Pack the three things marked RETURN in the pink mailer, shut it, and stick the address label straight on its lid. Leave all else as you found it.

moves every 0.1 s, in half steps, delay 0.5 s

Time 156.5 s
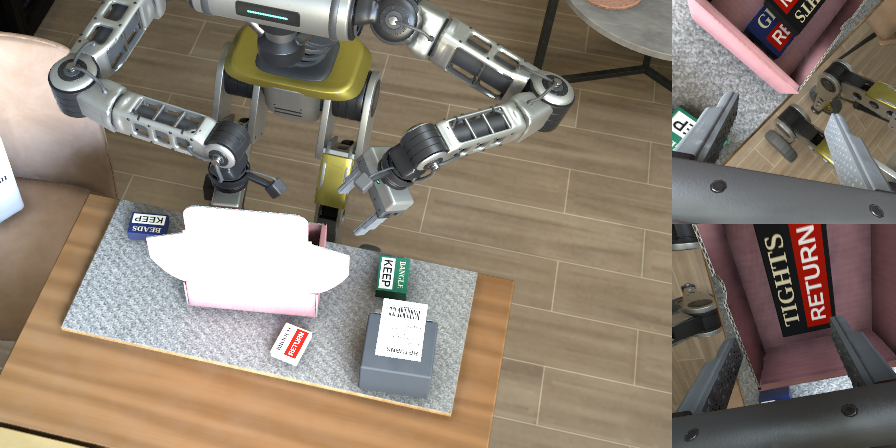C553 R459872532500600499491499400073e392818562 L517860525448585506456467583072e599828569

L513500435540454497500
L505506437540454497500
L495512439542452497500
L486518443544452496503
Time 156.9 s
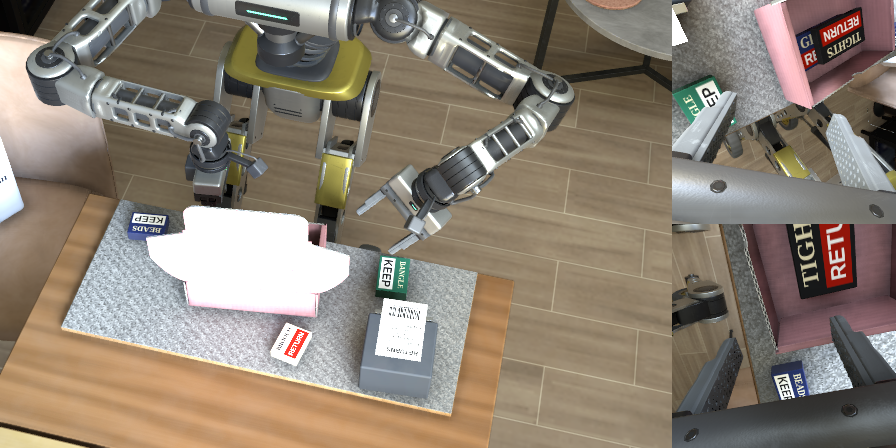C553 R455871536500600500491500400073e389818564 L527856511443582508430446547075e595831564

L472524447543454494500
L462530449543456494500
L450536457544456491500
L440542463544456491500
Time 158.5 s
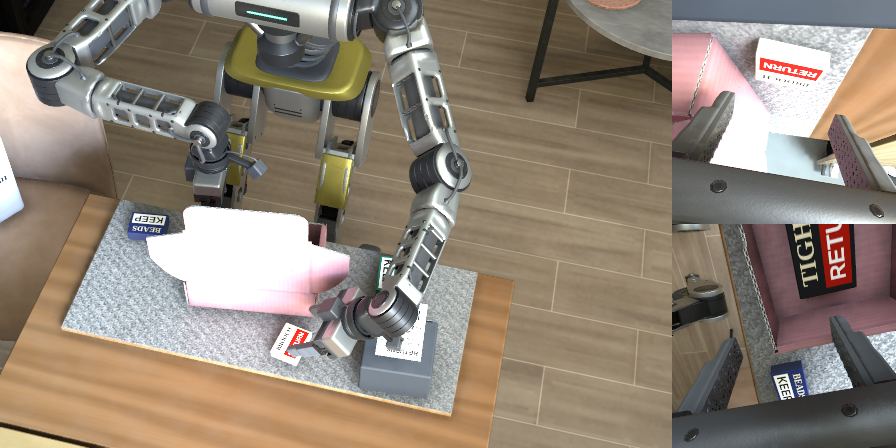C553 R455871536500600500491500400073e389818564 L494885481434571526463500407078e551843535

L485534506500504500500
L480544509500504500500
L480544509500502500497
L482536508
L489526505500500500497
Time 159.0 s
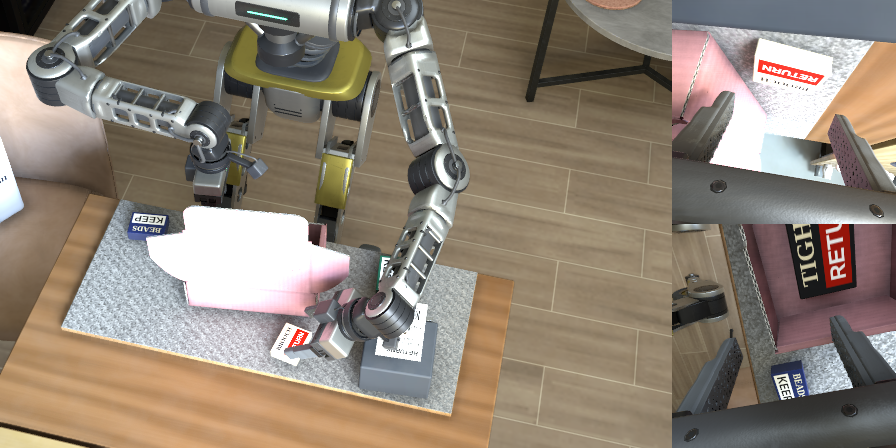C553 R455871536500600500491500400073e389818564 L493885481434571526463500407078e551844535

L495512502
L498502501500500500497
hold
L500500500500500500497
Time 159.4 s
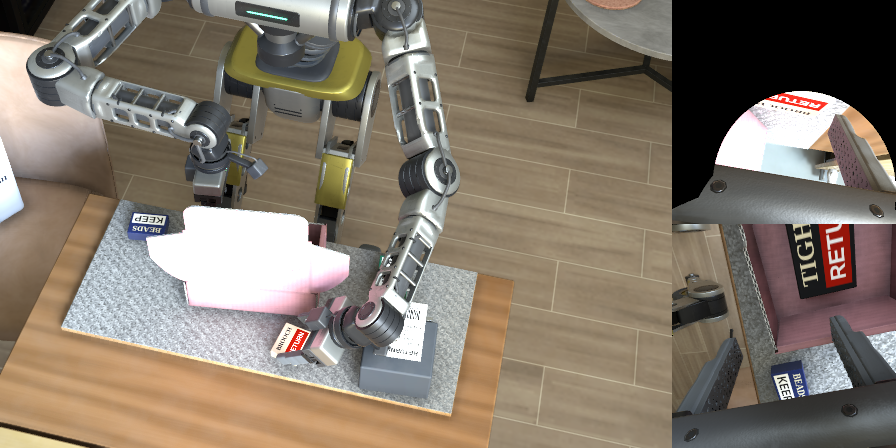C553 R455871536500600500491500400073e389818564 L489895483435571528461500408075e546847536

hold
L500500500500500500497
hold
L500500500500500500497
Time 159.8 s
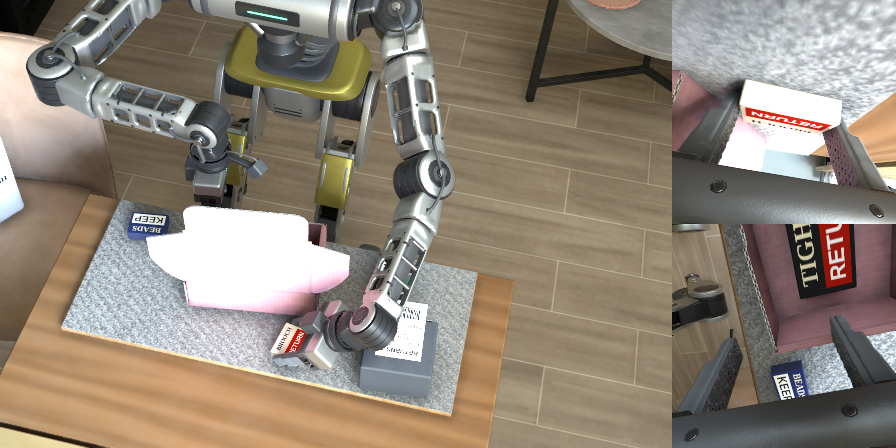C553 R455871536500600500491500400073e389818564 L488897484435571528461500408069e546847536

hold
hold
hold
L509480496
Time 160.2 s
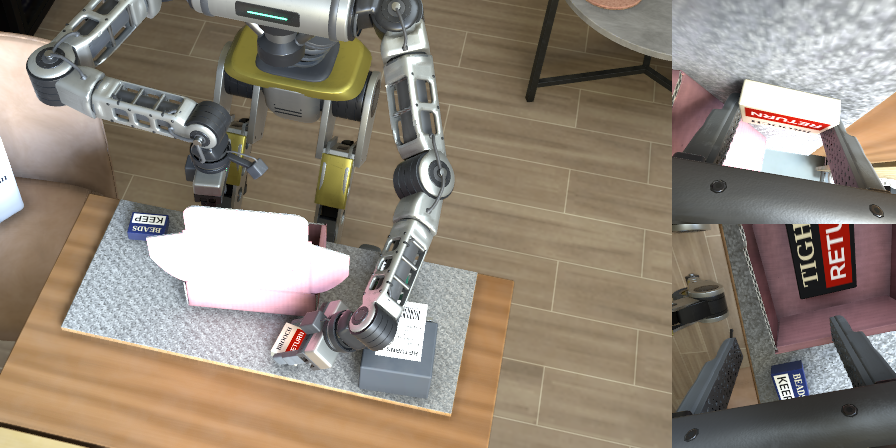C553 R455871536500600500491500400073e389818564 L488897484435571528461500408064e546847536

L520460491
L526450489
L531448491
L552442494500498500500
L572438501500496500500
L584436511500494500500
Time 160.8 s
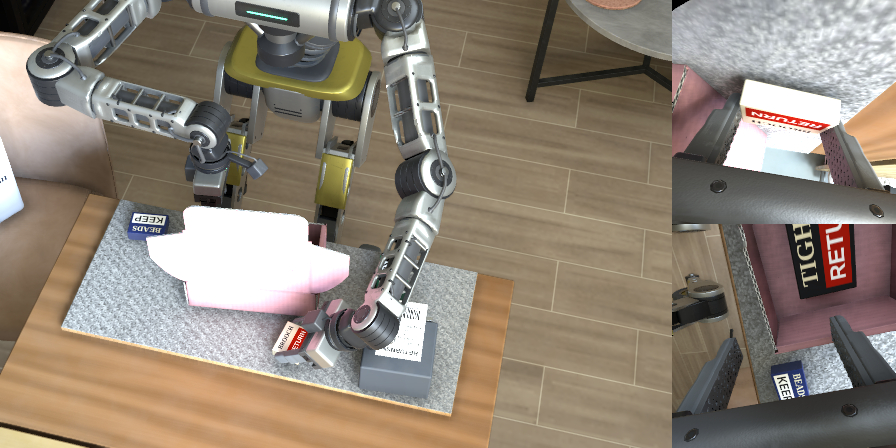C553 R455871536500600500491500400073e389818564 L490893483435571528461500408064e547846536

L589434522500492500500e585480530
L588436535500492500500
L583440549500492500500
L571448567500490500500
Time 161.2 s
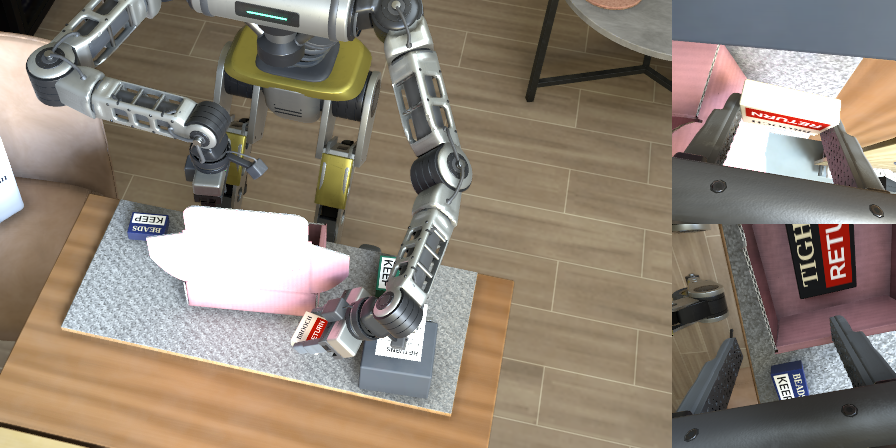C553 R455871536500600500491500400073e389818564 L501880481435571526463500407064e556842536

L554454583500486500500
L520468594501486502500
L483482599501486502500
L445498592503486501500
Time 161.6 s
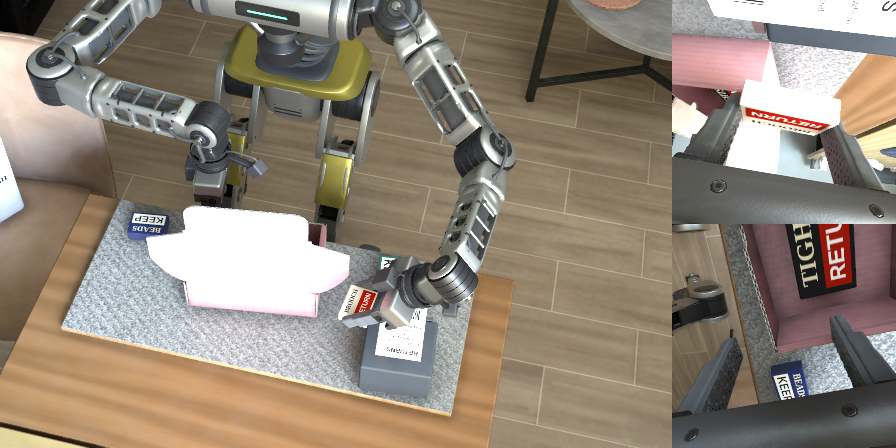C553 R455871536500600500491500400073e389818564 L520866489433571522469500405064e576838546

L419508578503488501500
L401516557501490502500e501506502
L393522539501490502500e478532475
L387522522501492502500
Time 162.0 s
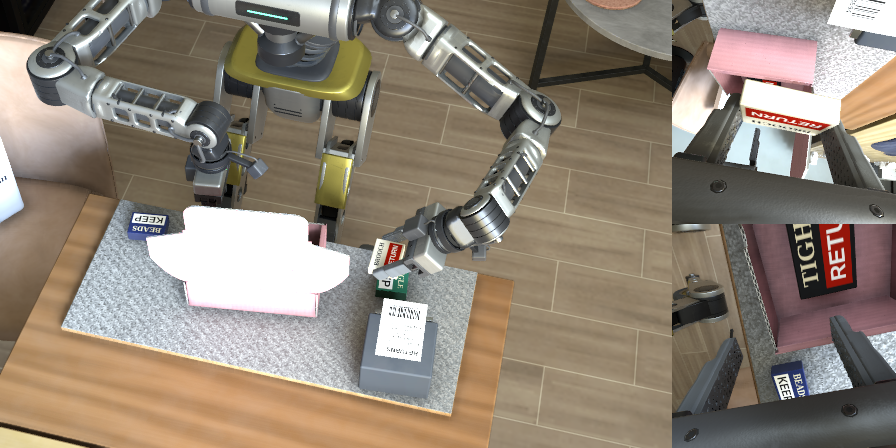C553 R455871536500600500491500400073e389818564 L526859509431571514480499402064e596832565

L386524509499494503500
L388530499
L396534492500498500500
L423534488
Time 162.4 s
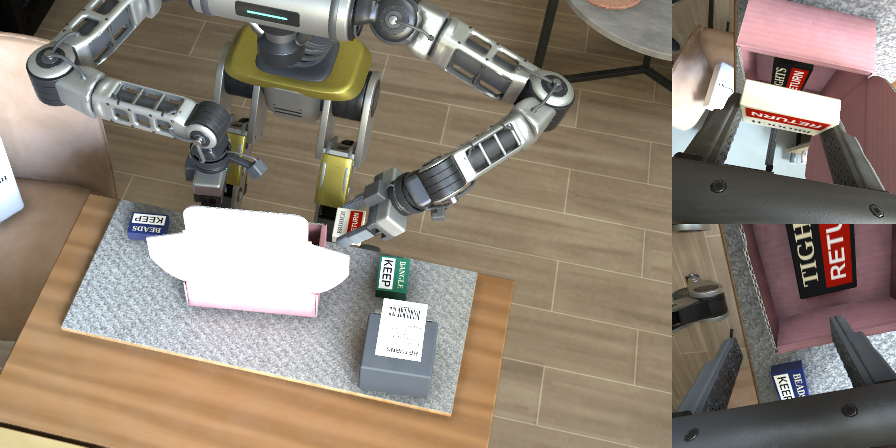C553 R455871536500600500491500400073e389818564 L505862522430571508488500401064e596832566

L453532492
L481520496
L495506498
hold
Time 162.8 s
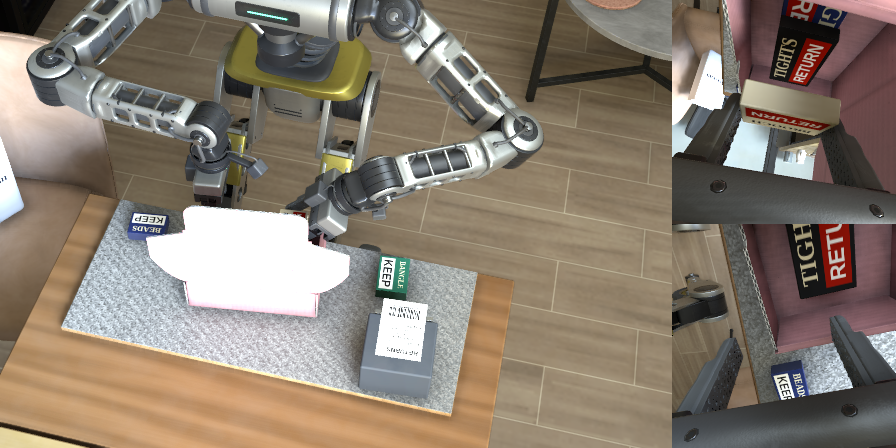C553 R455871536500600500491500400073e389818564 L481869523430571506491500400064e581846554

hold
L501518497
L502536495
L503548497
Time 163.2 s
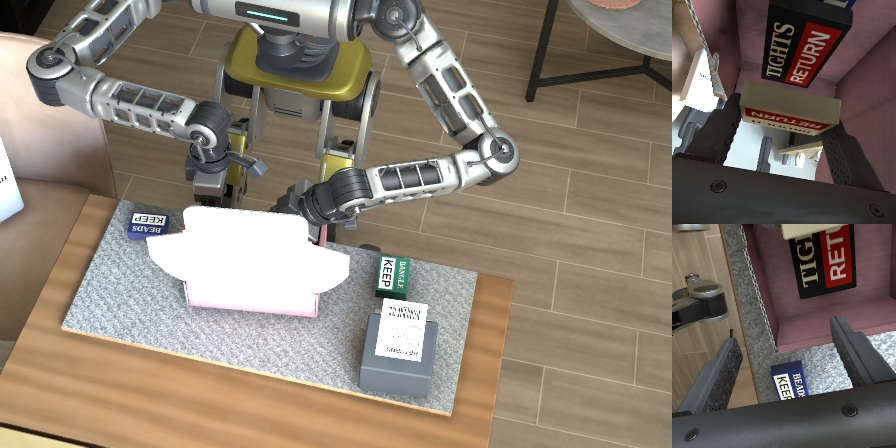C553 R455871536500600500491500400073e389818564 L475873522430571506491500400064e576850552

L502550499
L500540500
L500528500500500500512
L500514500
L500504500
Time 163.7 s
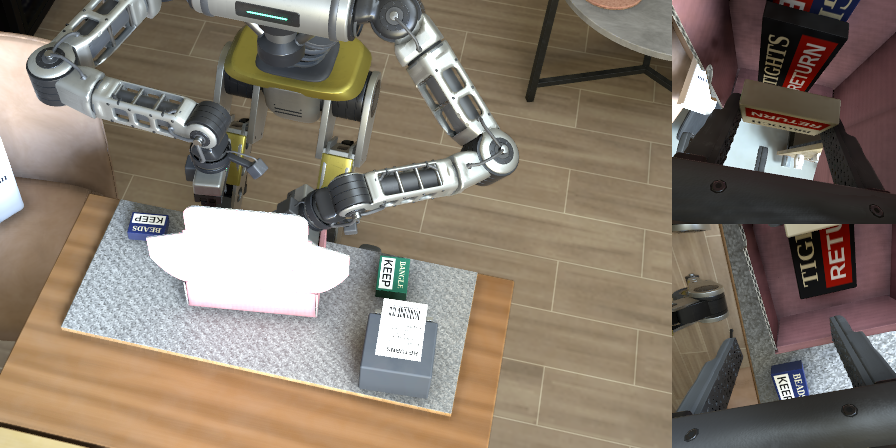C553 R455871536500600500491500400073e389818564 L475880521430571506491500400064e576852553

hold
hold
hold
R500476500 L500478500
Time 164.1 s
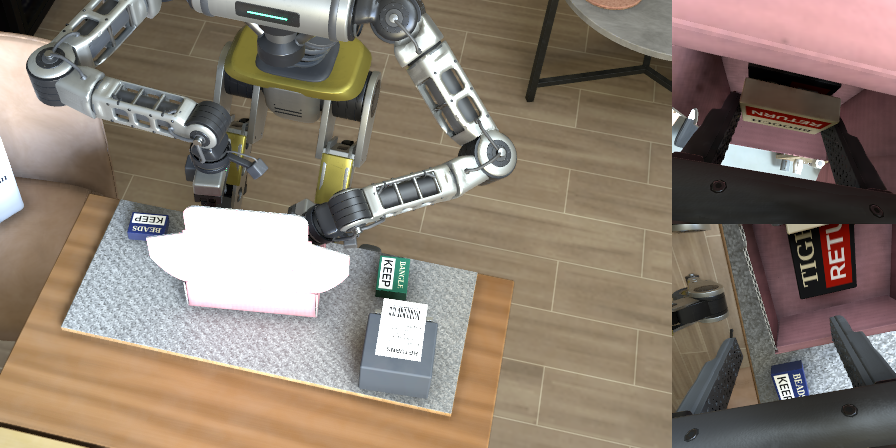C553 R455871536500600500491500400073e389818564 L475886521430571506491500400076e575854555

R500450500 L503456501
R501442502 L512444503
R501450502 L527444508
R500470500 L557450516
L583462524
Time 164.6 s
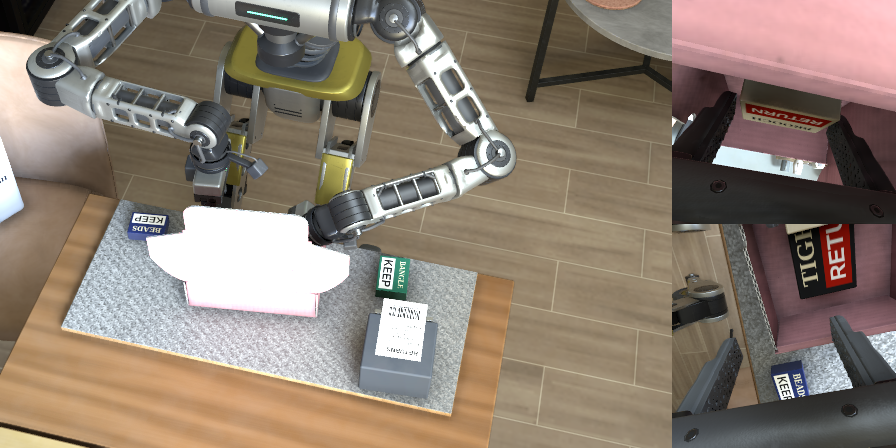C553 R455869536500600500491500400073e389817564 L475885521430571506491500400076e575854555

L576476523
L553486516
L527494506
R500500500 L507498501
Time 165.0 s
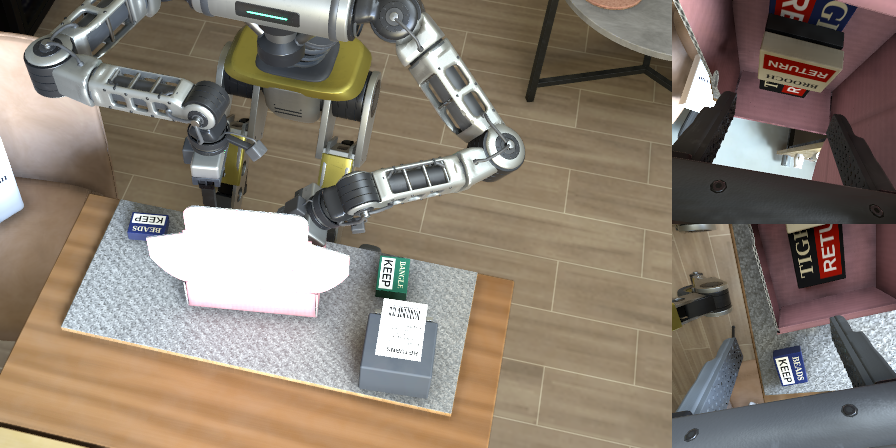C553 R455859536500600500491500400073e389812564 L482873523430571506492500400076e582847556

L500500500
hold
B499500501
B491500511
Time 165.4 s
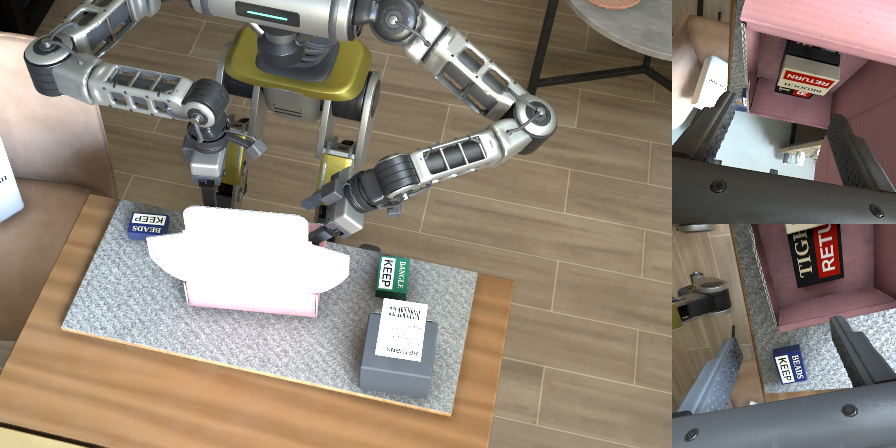C553 R455859536500600500491500400073e389812564 L494869527430571506491500400076e592839564

B477499528
B465499543
B462499548
L503500501 B467499542
B480499526
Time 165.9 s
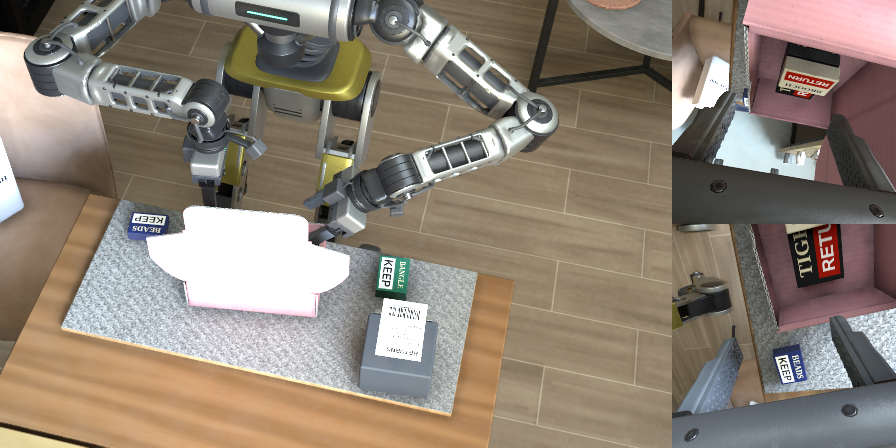C553 R455859536500600500492500400073e390812564 L495869527430571506492500400076e593839566

hold
L496502495500500500500
hold
hold
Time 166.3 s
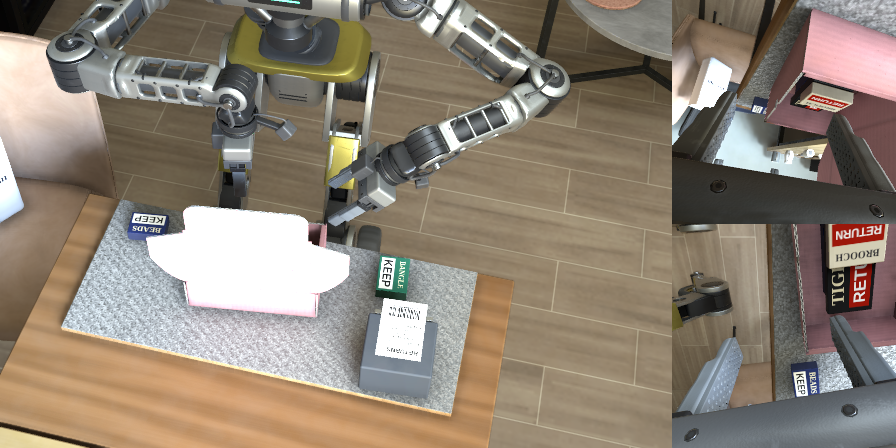C553 R470858548500600500504500400073e402812567 L511869544429571497504500400076e604839597

hold
hold
R485488480498500501500 L498494490489506496500
R467474460496500502489 L494486481478514490500
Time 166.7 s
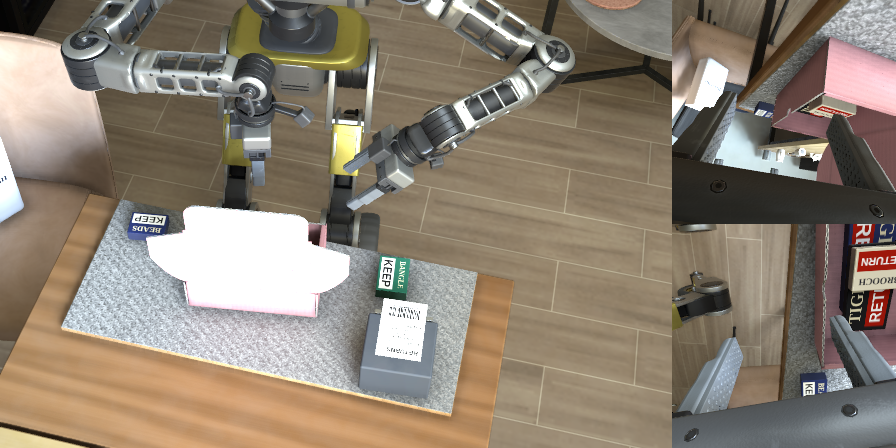C553 R473859551500600500507500400073e403812567 L513869547429571495507500400076e604839600

R449460439497502497500 L486474473468524486500
R437450423497504493474 L482464469460534483497
R430450415499508492500 L476458465458540479500
R427454414500510491460 L474456466460544478493
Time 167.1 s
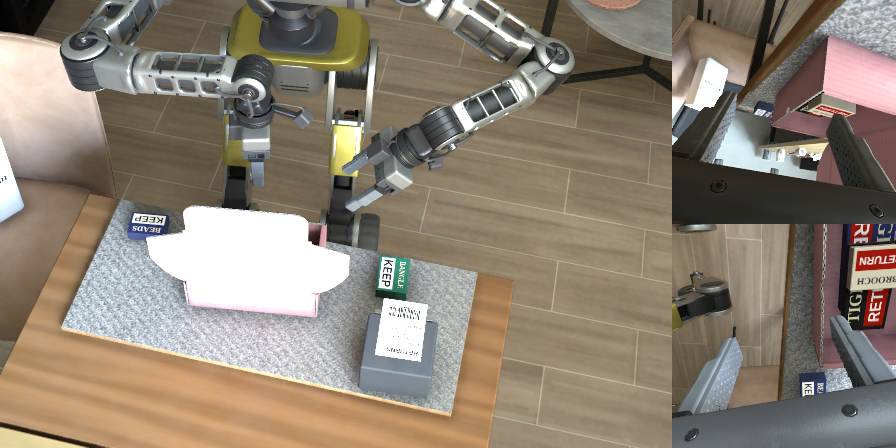C553 R473858550500600500507500400073e403811568 L513869547430571494507499400076e604839599

R427460414500510489470 L476456465462546479500
R424466413501510488485 L476458465465548480494
R424476411501510488500e507484497 L477458464468548481500
R429488413501510488500 L480460465468550481494
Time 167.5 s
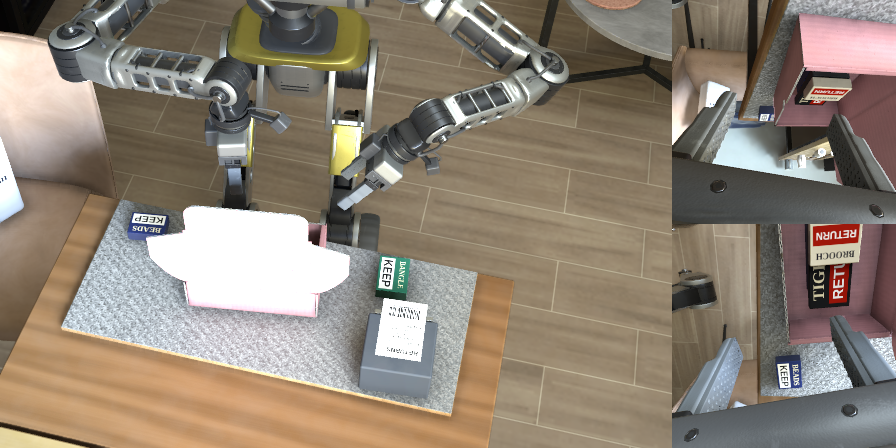C553 R460849536503600498505498400073e396808571 L510862541436576489484473405073e598841589

R447504434500508491500 L482462464468552481500
R468520457500506496500 L484464463470552483494
R484518479 L486466464472554482500
L489470465475554483494
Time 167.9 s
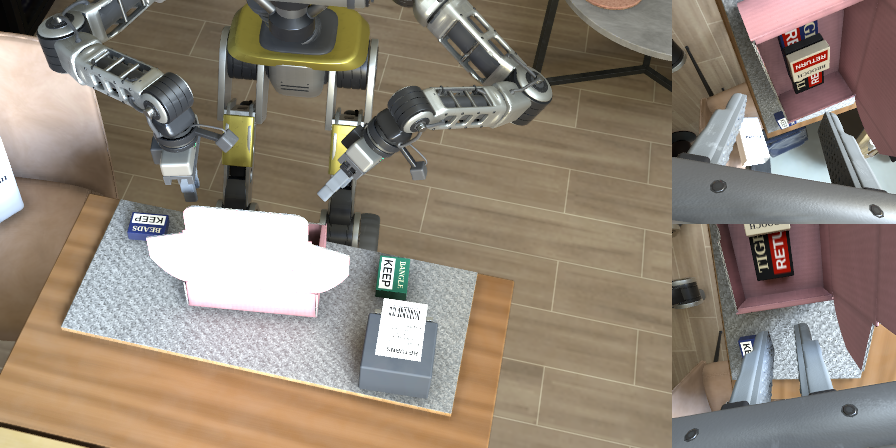C553 R444841517511599499497499400018e395805572 L504853533444582488447454429061e587838575

L493474464476556485500
R502500499 L497478464477556484495
L499480463477556484500
L502482464478558486494
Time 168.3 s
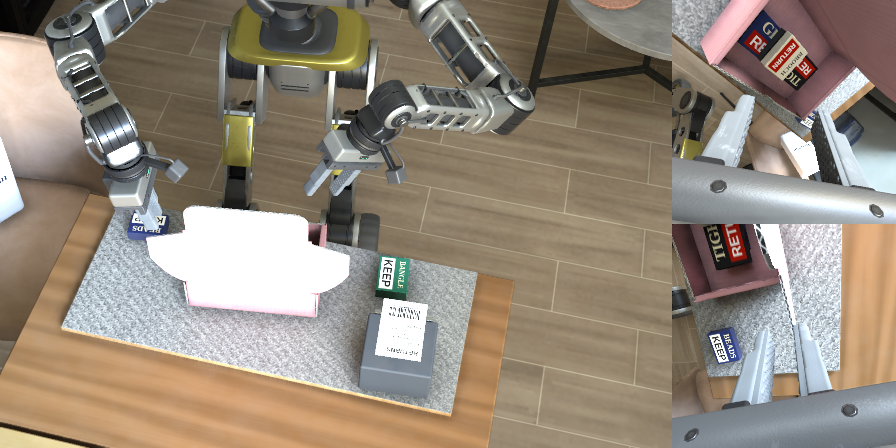C553 R433842504517598499491501400018e399806570 L500844525452587489419451467049e578831566

L504486465480558485500
L509490465481558487494
L511494467481560487500
L516498467484560488493
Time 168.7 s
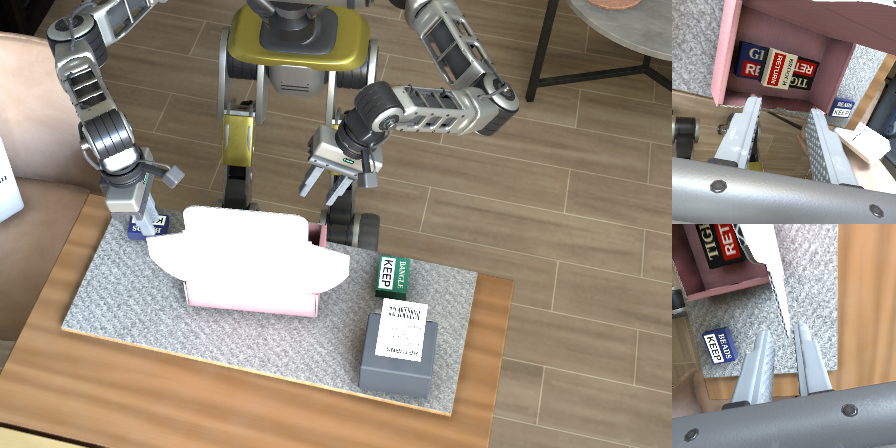C553 R433842504517599499491500400018e399806570 L499838516460591493410462519038e569824560

L519502468484560488500
L522504471486562489500
L525508472486562489500
L525514473486560489500
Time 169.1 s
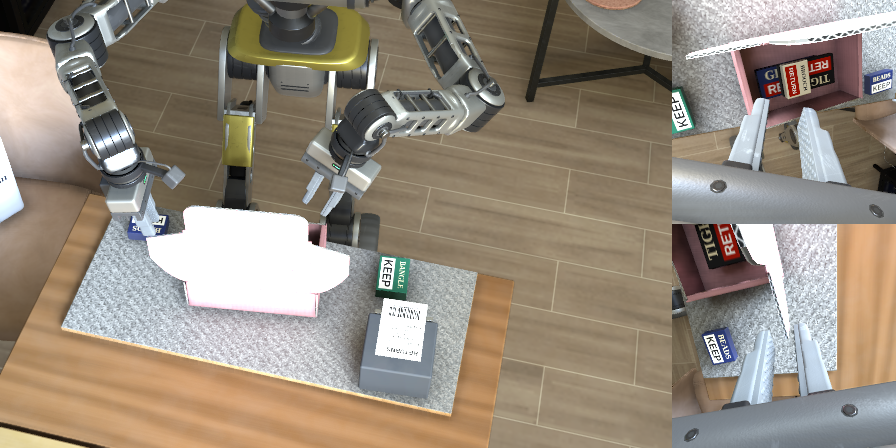C553 R433842504517599499491500400018e399806570 L501836509467594496425476562026e563818557

L524520476489560490500
L522522480490558491500
Re500500500 L516520486492546492500e496492500
L508516492495532493500
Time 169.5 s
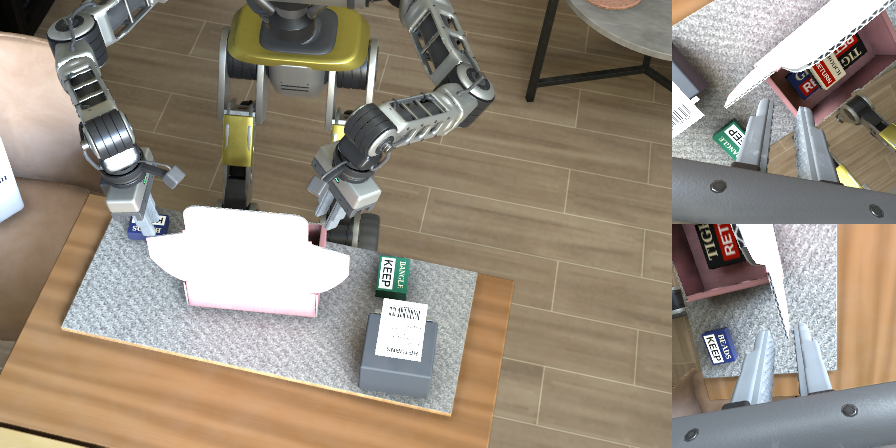C553 R433842504517599499491500400018e399806570 L505836503473596500455488588019e558814555

L503508497497516497500
hold
hold
L500500500500500500500
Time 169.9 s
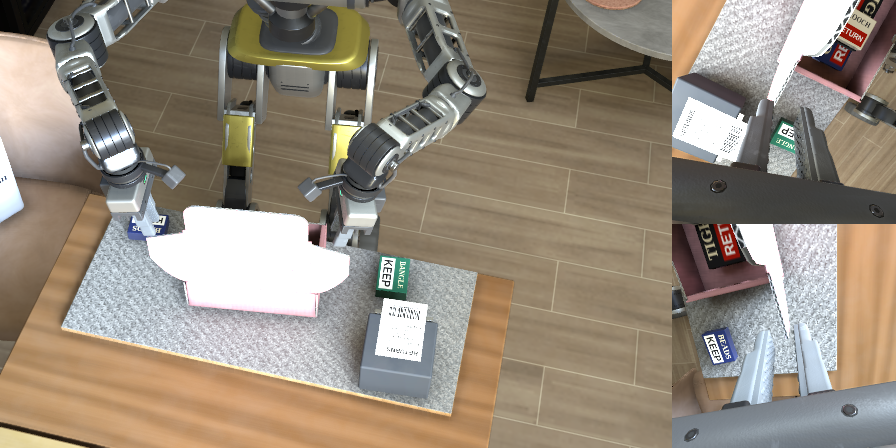C553 R433842504517599499491500400018e399806570 L510841498480598502496498600019e556812554

hold
hold
hold
R499500498
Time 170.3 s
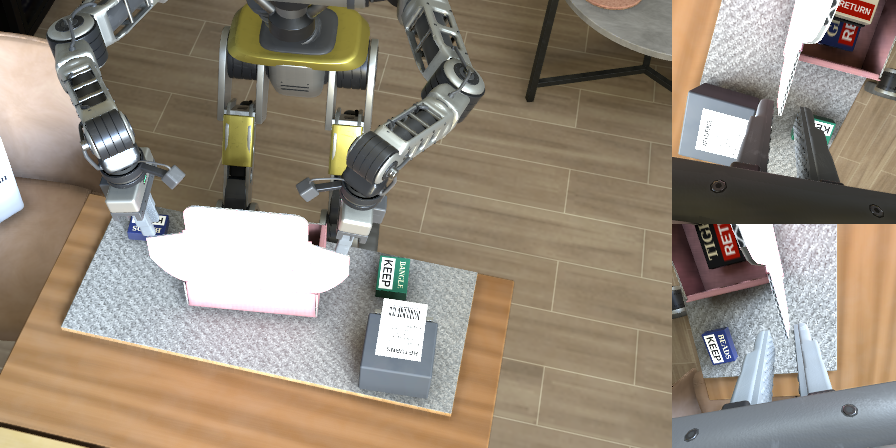C553 R433842504517599499491500400018e399806570 L511842497483598502507500600019e555812554

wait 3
R506516499499500498497 L494518501500502500496
R513534501499500498496 L487534501500502500495
R511544500 L487546501500502500500
R506544499 L494546501
R503538501 L498538501
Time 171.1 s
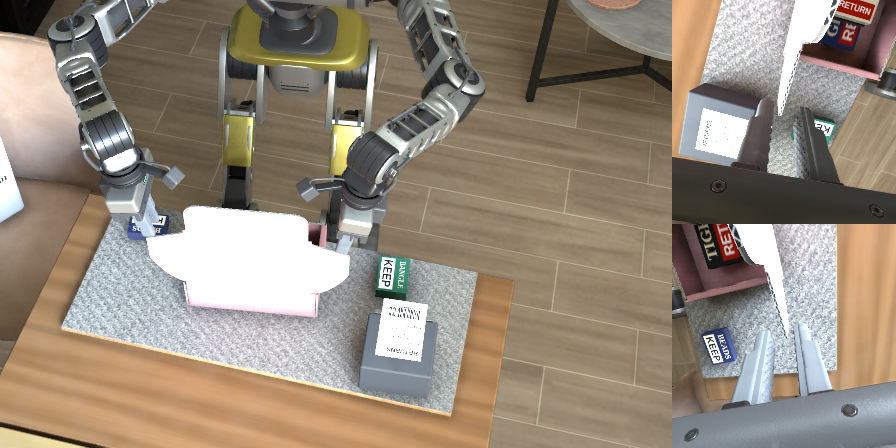C553 R433842503517599499491500400018e399806570 L510842497483598502507500600019e555812554

R501528502502500499496 L500526500500500500496
R500514500 L500512500
R500504500500500500497 L500504500500500500497
hold
